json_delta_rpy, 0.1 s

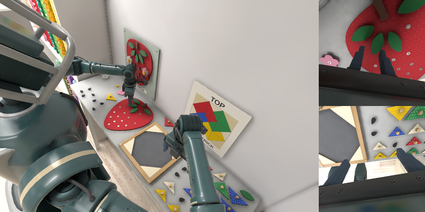R 369 -288 169, 1 0 -100, 8 -100 0, 110. L 482 194 49, 0 1 -100, -69 -73 0, 34. Base. Camera 79 -434 742, 52 49 -70, 75 -66 9

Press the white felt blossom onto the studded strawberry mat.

{"left": {"position": {"x": 1.2, "y": 24.4, "z": 3.4}, "rotation": {"roll": 0.0, "pitch": 0.0, "yaw": 2.7}}}
